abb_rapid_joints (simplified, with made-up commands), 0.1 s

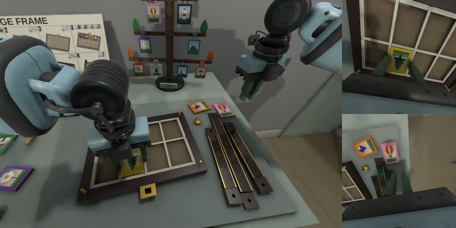R joints 135 48 -81 94 96 -104 41, 563 -279 117, 1 0 -100, 12 -99 0, 15. L joints 144 27 -99 117 -78 82 96, 432 71 45, 0 0 -100, 12 -99 0, 54. Torso joints 222. Base. Camera 251 -9 373, 71 -8 -70, -11 -99 0
T_ROB_R: MoveAbsJ [135.5,47.7,-80.6,94.2,95.9,-104.2,40.6], v10, fine, tool0;
T_ROB_R: g_MoveTo 14.7;
T_ROB_L: MoveAbsJ [144.3,26.6,-99.4,117.3,-77.6,81.8,95.6], v10, fine, tool0;
T_ROB_L: g_MoveTo 53.6;
Set_torso [222.4];
Set_base [0.0,0.0,0.0];

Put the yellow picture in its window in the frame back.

T_ROB_L: g_MoveTo 68.6;
Set_base [0.1,0.0,0.0];
